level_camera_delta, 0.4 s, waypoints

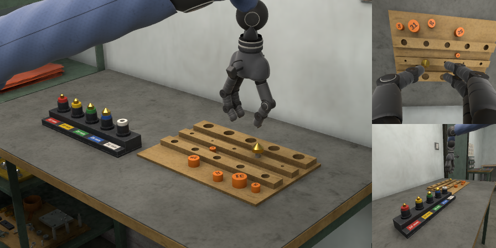R 131 612 1468, -4 100 5, -71 -6 70, 45, tips 0 -34 176, 15 33 178, -15 34 178. Camera 751, -2 39 92, 100 4 0

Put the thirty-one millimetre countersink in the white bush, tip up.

R526526488500500499501t500500500i500500500m500501499
